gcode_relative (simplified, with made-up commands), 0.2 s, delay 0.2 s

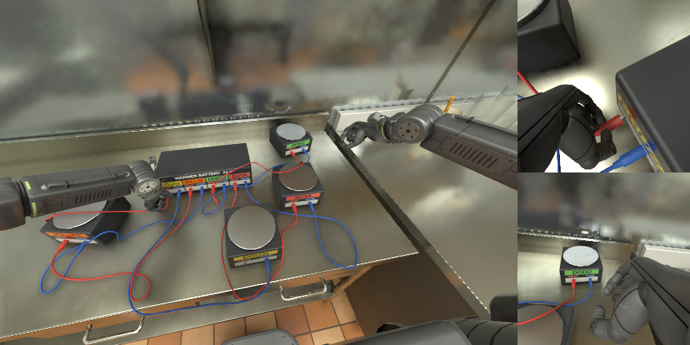R 560 -357 211, 20 50 -84, 94 -34 2, 9, tips 14 24 91, 15 55 92, 5 37 63, -8 34 55, -18 33 49. L 588 234 22, 34 -46 -82, 0 -87 49, 1, tips 14 -30 91, 15 -51 92, 5 -36 62, -8 -33 56, -18 -33 50. Base. Head -10 45. Camera 133 -15 564, 70 -12 -71, -17 -98 0

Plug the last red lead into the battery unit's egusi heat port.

T2 G91 G1 X-5.8 Y0.1 Z1.1 A0.0 B0.0 C0.0 S0.3
T2 M100 (middle) 0.0 0.0 -1.3
T2 M100 (ring) 0.1 0.2 -1.5
T2 M100 (little) 0.8 -0.1 -1.4
